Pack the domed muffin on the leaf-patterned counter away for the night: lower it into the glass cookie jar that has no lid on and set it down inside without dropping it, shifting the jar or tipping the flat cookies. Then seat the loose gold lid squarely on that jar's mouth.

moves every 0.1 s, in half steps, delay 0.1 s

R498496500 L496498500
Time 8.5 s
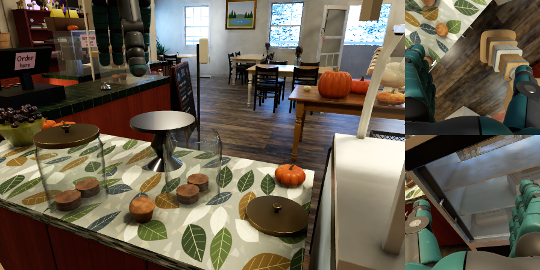C521 R589619252527516595589534469156t500404681i543593684m514593684r486593684l457593684e492583184 L464517393499600499536500407156t500597680i543407683m514407683r486407683l457407683e381446386

hold
L500502496498498498500
L506508492494496496500
L512514486488496492500
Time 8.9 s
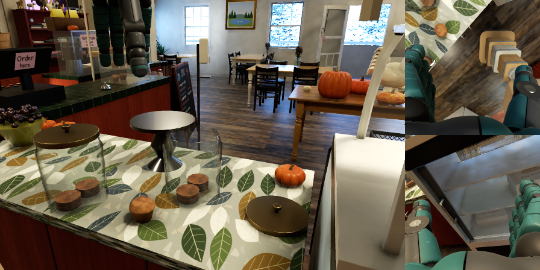C521 R589619252527516595589534469156t500404681i543593684m514593684r486593684l457593684e492583184 L465517392500600498537498407156t500597680i543407683m514407683r486407683l457407683e381446386

L520516480484494490500
L526520474480490488500
L534522468476486486500
L540524464472482484500
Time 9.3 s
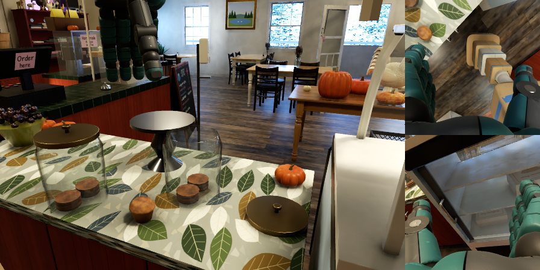C521 R589619252527516595589534469156t500404681i543593684m514593684r486593684l457593684e492583184 L471522387508599485542483411156t500597680i543407683m514407683r486407683l457407683e382448390

L546522458466478482500
L552518456460472480500
L556514458456468480500
L558510460454464482500
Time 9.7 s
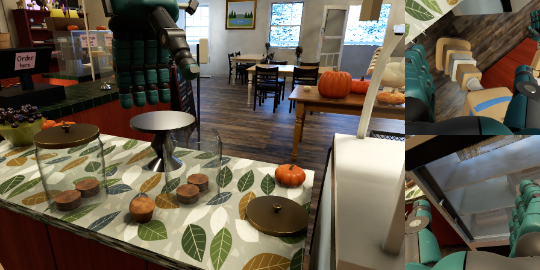C521 R589619252527516595589534469156t500404681i543593684m514593684r486593684l457593684e492583184 L483527377525589463554455429156t500597680i543407683m514407683r486407683l457407683e384454397

L562504466450458484500
L564498474444452486500
L564494486440446488500
L564494504438442492500
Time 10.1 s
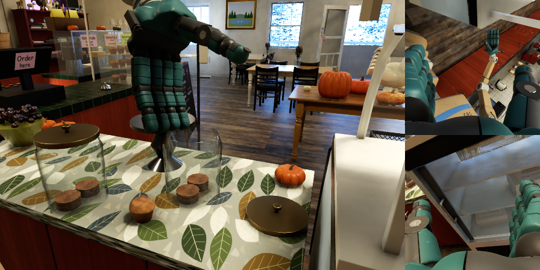C521 R589619252527516595589534469156t500404681i543593684m514593684r486593684l457593684e492583184 L499528370549567444565429473156t500597680i543407683m514407683r486407683l457407683e385463405

L560498524434436498500
L554506542432432502500
L544514560428430506500
R496496500 L534524578424426510500
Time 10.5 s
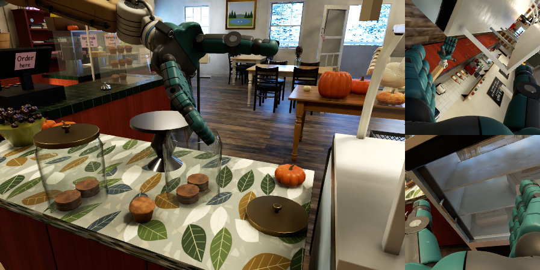C521 R589619252527516595589534469156t500404681i543593684m514593684r486593684l457593684e492583184 L514528376576539448562434542156t500597680i543407683m514407683r486407683l457407683e384477414

L526528590420422514500
L516524594412424516500
L510516594402424516500
L506510586398428514500
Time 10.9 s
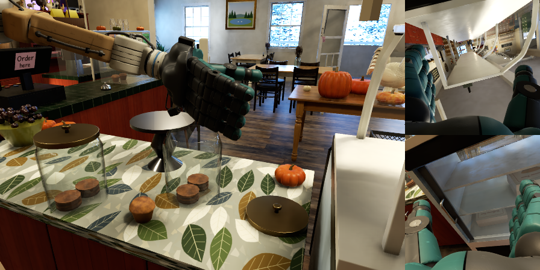C521 R589619252527516595589534469156t500404681i543593684m514593684r486593684l457593684e492583184 L522535396595525479525488596156t500597680i543407683m514407683r486407683l457407683e379496419

L500508570396434510500
L494514554396440510500
L490524536398446510500
L486534518398448510500
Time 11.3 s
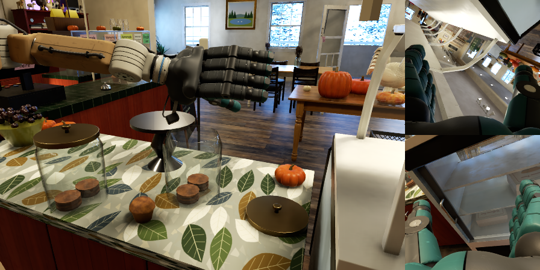C521 R589619252527516595589534469156t500404681i543593684m514593684r486593684l457593684e492583184 L523539412596529506477562574156t500597680i543407683m514407683r486407683l457407683e378511421

L484544500402452512500
L482548482408458516500
L482550466410462518500
L478550454416464520500
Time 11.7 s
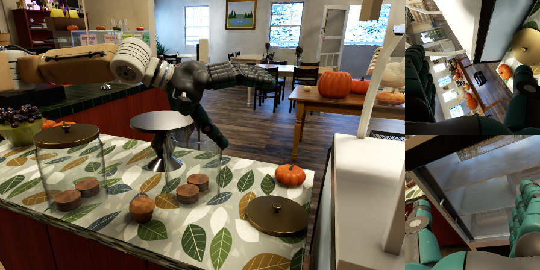C521 R589619252527516595589534469156t500404681i543593684m514593684r486593684l457593684e492583184 L521550411588547511453588500156t500597680i543407683m514407683r486407683l457407683e382526422

L474552448424468526500
L468550452440472530500
L464546466458478532500
L458544488478484532500
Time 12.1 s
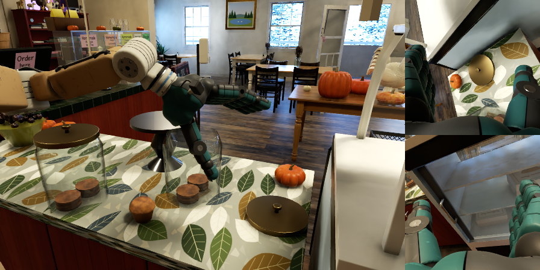C521 R589619252527516595589534469156t500404681i543593684m514593684r486593684l457593684e492583184 L515563400574567501444563445156t500597680i543407683m514407683r486407683l457407683e388539421

L454540512496490532500
L450536530508494530500
L450532544516498528500
L450526550520500528500
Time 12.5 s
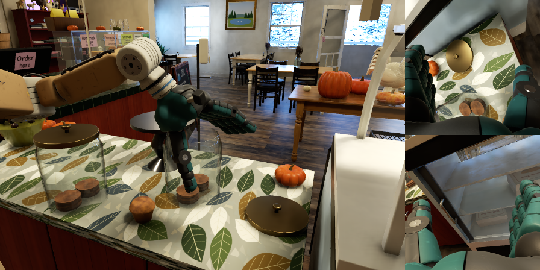C521 R589619252527516595589534469156t500404681i543593684m514593684r486593684l457593684e492583184 L505572403557582505436547439156t500597680i543407683m514407683r486407683l457407683e391543420

L452520548520500526500
L456514544518500524500
L460510538516500520500
L466504530514500516500
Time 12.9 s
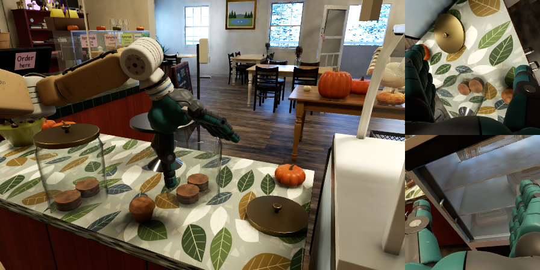C521 R589619252527516595589534469156t500404681i543593684m514593684r486593684l457593684e492583184 L495578413541590516428542445156t500597680i543407683m514407683r486407683l457407683e392543420

L472502524510500512500
L482500516508500508500
L488498508504500504500
L494496502
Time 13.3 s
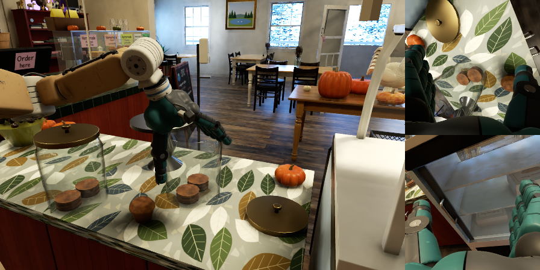C521 R589619252527516595589534469156t500404681i543593684m514593684r486593684l457593684e492583184 L491579417533592522424540448156t500597680i543407683m514407683r486407683l457407683e391543420

hold
hold
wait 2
L494494500
L494492500
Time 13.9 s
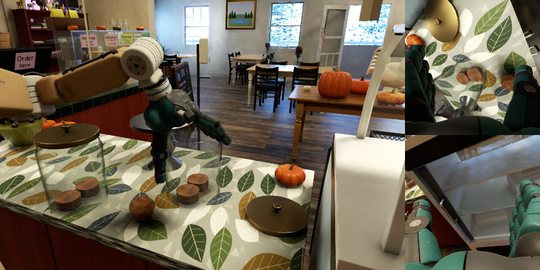C521 R589619252527516595589534469156t500404681i543593684m514593684r486593684l457593684e492583184 L491579418533592522424540448156t500597680i543407683m514407683r486407683l457407683e391542420

hold
L496496498
hold
hold
Lt500494503i500503501m500503501r500503501l500503501
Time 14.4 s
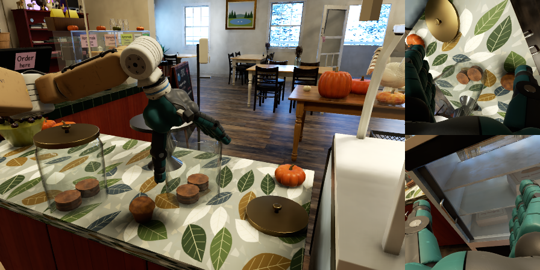C521 R589619252527516595589534469156t500404681i543593684m514593684r486593684l457593684e492583184 L490578417533592522424540448156t500597680i543407683m514407683r486407683l457407683e391541421

Lt500467512i500519508m500519508r500519508l500519508
Lt500424513i500546513m500546513r500546513l500546513
Lt500387497i500572510m500572510r500572510l500572510
Lt500381476i500562505m500562505r500562505l500562505
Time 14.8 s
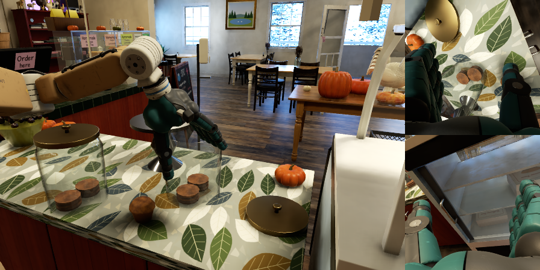C521 R589619252527516595589534469156t500404681i543593684m514593684r486593684l457593684e492583184 L490578417533592522424540448102t500562692i543433693m514433693r486433693l457433693e391541421

Li500542499m500542499r500542499l500542499
Li500517499m500517499r500517499l500517499
hold
Lt500470482m500509499r500509499
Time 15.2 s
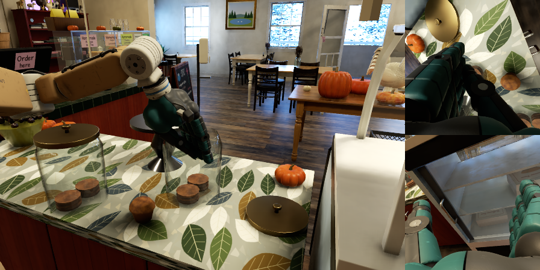C521 R589619252527516595589534469156t500404681i543593684m514593684r486593684l457593684e492583184 L490578417533592522424540448000t500487684i543475697m514475697r486475697l457475697e391541421

Lt500504501m500506499r500506499
Lt500517506m500506499r500506499
Lt500517506m500506499r500506499
Lt500521506
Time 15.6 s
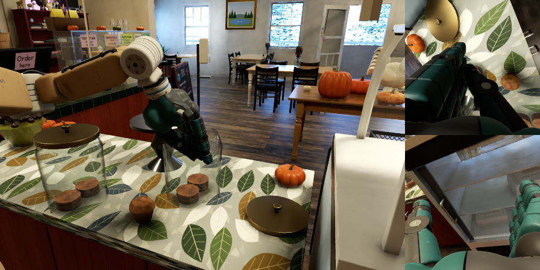C521 R589619252527516595589534469156t500404681i543593684m514593684r486593684l457593684e492583184 L490578417533592522424540448000t500495687i543479697m514479697r486479697l457479697e391541421

Lt500520505
Lt500519504
Lt500518503
Lt500518502
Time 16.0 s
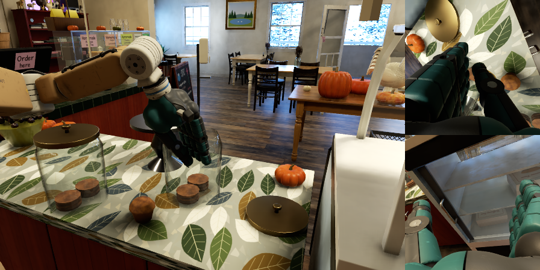C521 R589619252527516595589534469156t500404681i543593684m514593684r486593684l457593684e492583184 L490578417533592522424540448007t500515693i543482696m514482696r486482696l457482696e391541421

Lt500518502
Lt500519501
Lt500522500
Lt500521500
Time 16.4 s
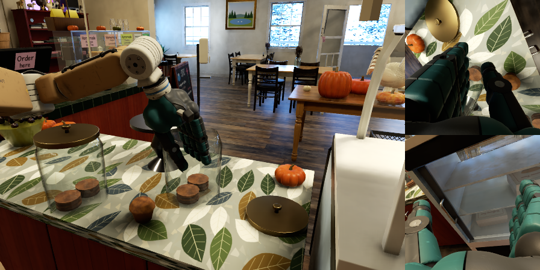C521 R589619252527516595589534469156t500404681i543593684m514593684r486593684l457593684e492583184 L490578417533592522424540448025t500533695i543482696m514482696r486482696l457482696e391541421

Lt500521499
L490506506500498500500t500522498
L478524516502492500500t500520497
L464544528502486500500t500519497
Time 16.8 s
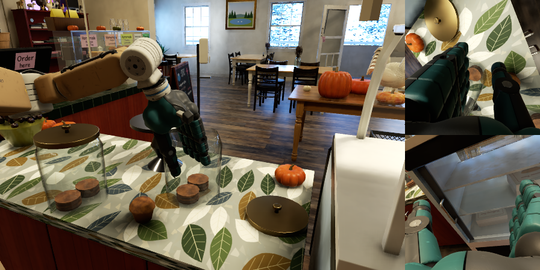C521 R589619252527516595589534469156t500404681i543593684m514593684r486593684l457593684e492583184 L489580419533592522425540447047t500555694i543482696m514482696r486482696l457482696e390541421

L452558538500484500500t500518496
L442564546500486498500t500518495
L438566548498488498500t500518495
L436564550496490498500t500518494
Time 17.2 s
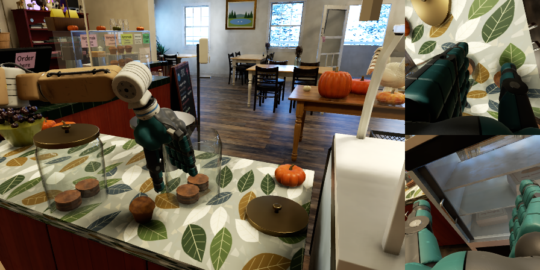C521 R589619252527516595589534469156t500404681i543593684m514593684r486593684l457593684e492583184 L479594427530592526431540439066t500574690i543482696m514482696r486482696l457482696e378536419

L436562552496490498500t500519493
L434552554496488496500t500518492
L428540554498486498500t500517492
L430526546500486500500t500517491
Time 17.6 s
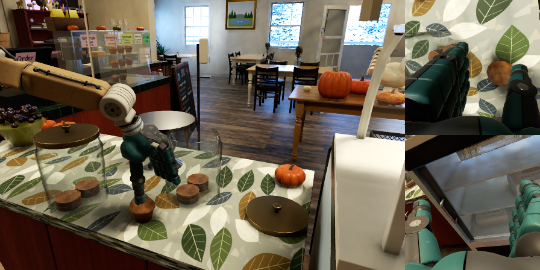C521 R589619252527516595589534469156t500404681i543593684m514593684r486593684l457593684e492583184 L465608439530592526438539432084t500592683i543482696m514482696r486482696l457482696e368521417

L444514534502488502500t500515492
L462502520502492502500
L482496506
hold
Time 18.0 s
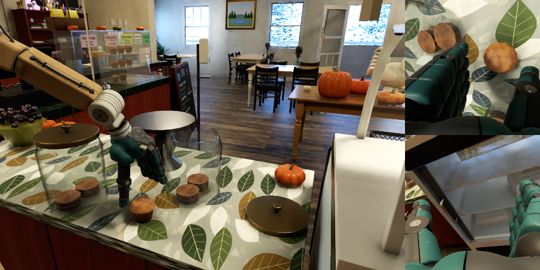C521 R589619252527516595589534469156t500404681i543593684m514593684r486593684l457593684e492583184 L455612446527592528443539428098t500607675i543482696m514482696r486482696l457482696e368505417

hold
L494492498
hold
hold
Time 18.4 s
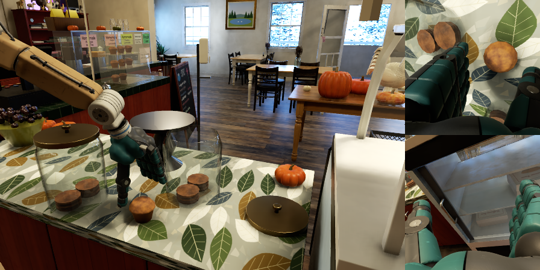C521 R589619252527516595589534469156t500404681i543593684m514593684r486593684l457593684e492583184 L455612447527592528443539428101t500609673i543482696m514482696r486482696l457482696e369504417

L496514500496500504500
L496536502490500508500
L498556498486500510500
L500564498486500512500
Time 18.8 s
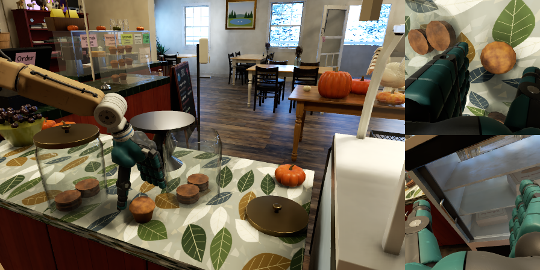C521 R589619252527516595589534469156t500404681i543593684m514593684r486593684l457593684e492583184 L455617447523594524441533426101t500609673i543482696m514482696r486482696l457482696e365520416

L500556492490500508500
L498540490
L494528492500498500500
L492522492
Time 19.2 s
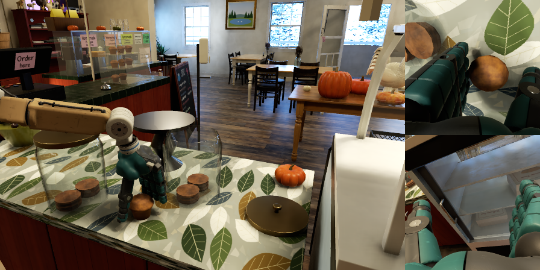C521 R589619252527516595589534469156t500404681i543593684m514593684r486593684l457593684e492583184 L455629446519597517440525424101t500609673i543482696m514482696r486482696l457482696e366544411

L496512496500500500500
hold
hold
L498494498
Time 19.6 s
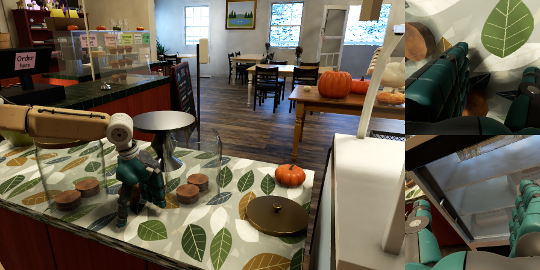C521 R589619252527516595589534469156t500404681i543593684m514593684r486593684l457593684e492583184 L455632445518597517440525424101t500609673i543482696m514482696r486482696l457482696e366549409

L498492498
L498472498
L496448500
L490438516
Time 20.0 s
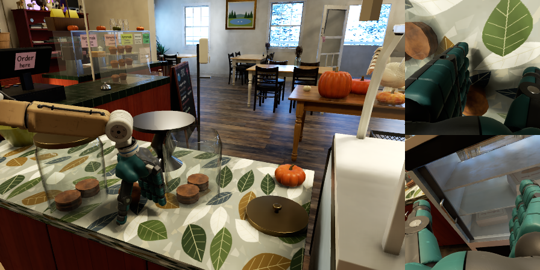C521 R589619252527516595589534469156t500404681i543593684m514593684r486593684l457593684e492583184 L455628446519597517440525424101t500609673i543482696m514482696r486482696l457482696e365546410

L478446536
L468464556
L462484568
L460494572
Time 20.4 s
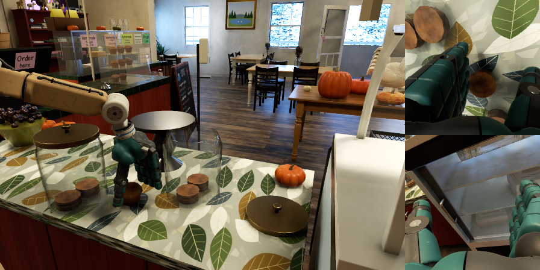C521 R589619252527516595589534469156t500404681i543593684m514593684r486593684l457593684e492583184 L450619455518597517440525424101t500609673i543482696m514482696r486482696l457482696e365527415

L460496572
L464510560
L470528546
L482538522
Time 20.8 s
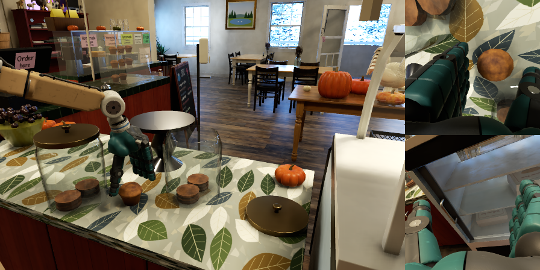C521 R589619252527516595589534469156t500404681i543593684m514593684r486593684l457593684e492583184 L442622470519597516440524424101t500609673i543482696m514482696r486482696l457482696e366526416

L492540500
L494534492
L496524492
L496512494
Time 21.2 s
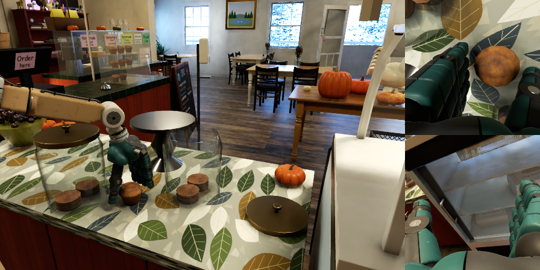C521 R589619252527516595589534469156t500404681i543593684m514593684r486593684l457593684e492583184 L440631472519597517440525424101t500609673i543482696m514482696r486482696l457482696e366537414

hold
hold
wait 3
L500494496
hold
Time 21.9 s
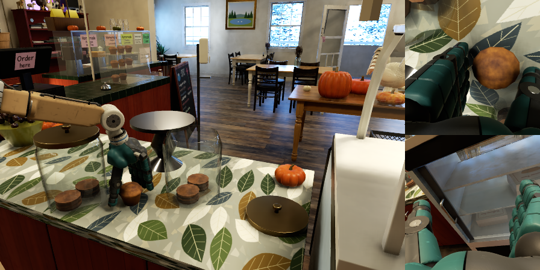C521 R589619252527516595589534469156t500404681i543593684m514593684r486593684l457593684e492583184 L440632471518597517440525424101t500609673i543482696m514482696r486482696l457482696e366539413

hold
hold
L498496488
L498496478
L498496482
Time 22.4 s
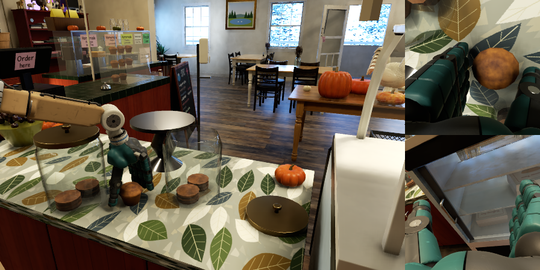C521 R589619252527516595589534469156t500404681i543593684m514593684r486593684l457593684e492583184 L440632471518597517440525424101t500609673i543482696m514482696r486482696l457482696e365539413

hold
L498496498
hold
Lt500490506
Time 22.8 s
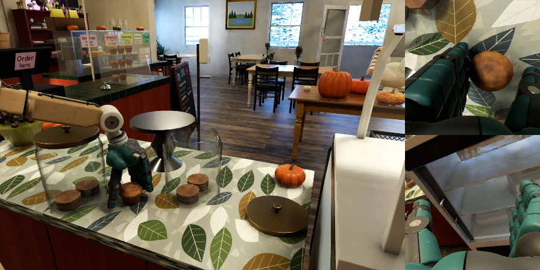C521 R589619252527516595589534469156t500404681i543593684m514593684r486593684l457593684e492583184 L440632469518597517440525424101t500609673i543482696m514482696r486482696l457482696e364538413

Lt500503498
Lt500495503
Lt500490506
Lt500490506
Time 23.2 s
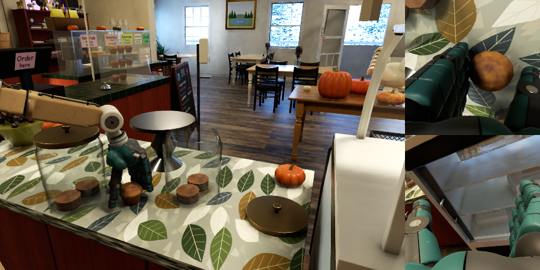C521 R589619252527516595589534469156t500404681i543593684m514593684r486593684l457593684e492583184 L440632469518597517440525424099t500607675i543482696m514482696r486482696l457482696e364538413

Lt500490505
Lt500490505
Lt500489505
Lt500489505
